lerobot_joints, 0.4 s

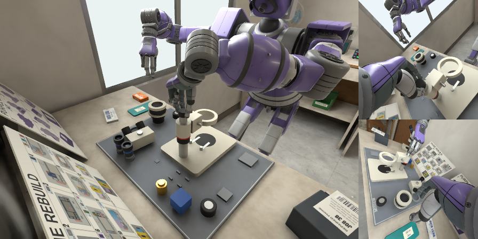R joints 68 81 -14 117 99 -77 -9, 447 -309 218, 0 -1 -100, 76 65 -1, 54, tips 15 13 125, 23 82 125, 6 81 125, -10 40 66. L joints 123 18 -75 60 115 -86 -62, 572 2 208, 1 0 -100, 28 96 1, 24, tips 16 -27 124, 24 -67 125, 7 -67 125, -10 -43 56. Torso joints 345. Base. Camera 932 361 514, -58 -60 -55, -72 69 -1
{"right_j1.pos": 67.6, "right_j2.pos": 81.0, "right_j3.pos": -13.7, "right_j4.pos": 116.9, "right_j5.pos": 98.5, "right_j6.pos": -76.6, "right_j7.pos": -8.6, "right_grip.pos": 56, "right_thumb_x.pos": 14.9, "right_thumb_y.pos": 12.5, "right_thumb_z.pos": 124.7, "right_index_x.pos": 23.5, "right_index_y.pos": 81.6, "right_index_z.pos": 125.4, "right_middle_x.pos": 5.9, "right_middle_y.pos": 81.3, "right_middle_z.pos": 125.2, "right_ring_x.pos": -10.0, "right_ring_y.pos": 40.3, "right_ring_z.pos": 65.7, "left_j1.pos": 122.9, "left_j2.pos": 17.9, "left_j3.pos": -74.8, "left_j4.pos": 60.4, "left_j5.pos": 115.4, "left_j6.pos": -86.4, "left_j7.pos": -61.8, "left_grip.pos": 25, "left_thumb_x.pos": 16.3, "left_thumb_y.pos": -27.4, "left_thumb_z.pos": 124.2, "left_index_x.pos": 24.3, "left_index_y.pos": -66.9, "left_index_z.pos": 124.8, "left_middle_x.pos": 6.5, "left_middle_y.pos": -66.9, "left_middle_z.pos": 125.3, "left_ring_x.pos": -9.9, "left_ring_y.pos": -43.1, "left_ring_z.pos": 55.7, "t1.pos": 344.9, "forward.pos": 0.0, "left.pos": 0.0, "turn_left.pos": 0.0}

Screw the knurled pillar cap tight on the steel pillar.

{"right_j1.pos": 67.8, "right_j2.pos": 80.9, "right_j3.pos": -13.6, "right_j4.pos": 116.9, "right_j5.pos": 98.6, "right_j6.pos": -76.9, "right_j7.pos": -8.4, "right_grip.pos": 57, "right_thumb_x.pos": 14.9, "right_thumb_y.pos": 12.3, "right_thumb_z.pos": 124.7, "right_index_x.pos": 23.9, "right_index_y.pos": 82.3, "right_index_z.pos": 125.4, "right_middle_x.pos": 5.9, "right_middle_y.pos": 81.5, "right_middle_z.pos": 125.9, "right_ring_x.pos": -10.0, "right_ring_y.pos": 40.3, "right_ring_z.pos": 65.2, "left_j1.pos": 123.8, "left_j2.pos": 15.6, "left_j3.pos": -75.5, "left_j4.pos": 56.2, "left_j5.pos": 117.0, "left_j6.pos": -89.9, "left_j7.pos": -67.5, "left_grip.pos": 30, "left_thumb_x.pos": 16.1, "left_thumb_y.pos": -24.2, "left_thumb_z.pos": 124.5, "left_index_x.pos": 24.7, "left_index_y.pos": -69.8, "left_index_z.pos": 125.1, "left_middle_x.pos": 6.5, "left_middle_y.pos": -69.7, "left_middle_z.pos": 125.4, "left_ring_x.pos": -9.8, "left_ring_y.pos": -42.4, "left_ring_z.pos": 56.1, "t1.pos": 343.9, "forward.pos": 0.0, "left.pos": -0.1, "turn_left.pos": 0.0}
